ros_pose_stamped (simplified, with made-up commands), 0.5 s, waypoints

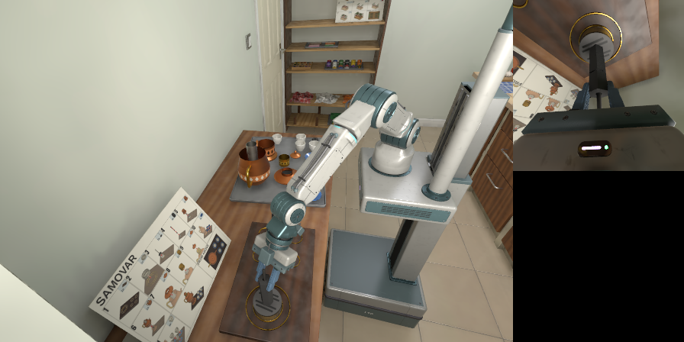R 437 624 165, 21 43 -88, -89 45 0, 31. Camera 304 965 827, 27 -75 -61, -96 -28 -8
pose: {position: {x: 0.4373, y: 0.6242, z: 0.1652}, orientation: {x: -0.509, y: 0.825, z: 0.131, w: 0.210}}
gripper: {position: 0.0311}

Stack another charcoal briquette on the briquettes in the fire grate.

pose: {position: {x: 0.4373, y: 0.6242, z: 0.1627}, orientation: {x: -0.509, y: 0.825, z: 0.131, w: 0.210}}
gripper: {position: 0.0004}
